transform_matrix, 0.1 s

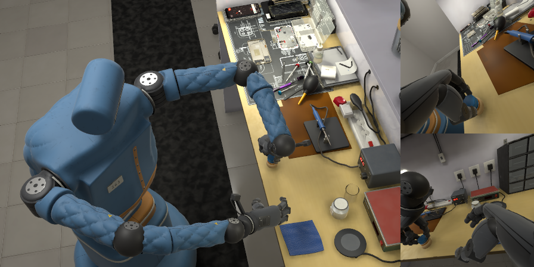R 608 194 111, -40 69 -61, 87 50 0, 60, tips 17 8 123, 27 85 124, 6 85 124, -16 85 121. L 496 393 52, 0 0 -100, 85 -52 0, 26, tips 19 -23 124, 25 -65 125, 6 -65 124, -14 -42 57. Camera 1028 -530 1527, -43 46 -78, 80 60 -9
right matrix: -0.302 0.867 -0.397 0.608 0.529 0.499 0.686 0.194 0.793 -0.003 -0.609 0.111; gripper: 0.060; thumb: 0.017 0.008 0.123; index: 0.027 0.085 0.124; middle: 0.006 0.085 0.124; ring: -0.016 0.085 0.121
left matrix: 0.520 0.854 0.001 0.496 0.854 -0.520 0.001 0.393 0.002 0.001 -1.000 0.052; gripper: 0.026; thumb: 0.019 -0.023 0.124; index: 0.025 -0.065 0.125; middle: 0.006 -0.065 0.124; ring: -0.014 -0.042 0.057

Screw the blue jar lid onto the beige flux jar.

right gripper: 0.061
left matrix: 0.520 0.854 -0.001 0.496 0.854 -0.520 0.001 0.393 0.000 -0.002 -1.000 0.049; gripper: 0.012; thumb: 0.019 -0.029 0.123; index: 0.025 -0.062 0.124; middle: 0.006 -0.062 0.123; ring: -0.013 -0.042 0.057
